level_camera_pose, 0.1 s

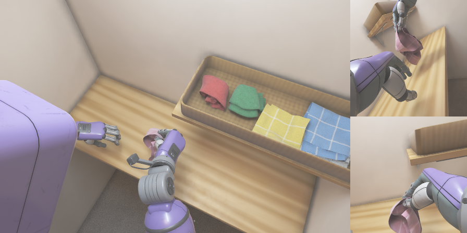R -80 727 345, -39 70 60, 75 -14 65, 0, tips 15 38 125, 22 50 126, 4 49 127, -13 47 121. L -277 847 373, 34 94 3, -94 34 -10, 39, tips 14 -20 125, 21 -74 126, 3 -75 125, -13 -75 122. Base. Camera 1748, -4 87 49, 100 5 0
R480682336461570560575486565000t500500500i500500500m500500500r500500500 L431712343534594503406534490039t500500500i500500500m500500500r500500500 B500500500

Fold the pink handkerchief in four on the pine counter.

Rt501510497i499494498m500495498 Lt500499500
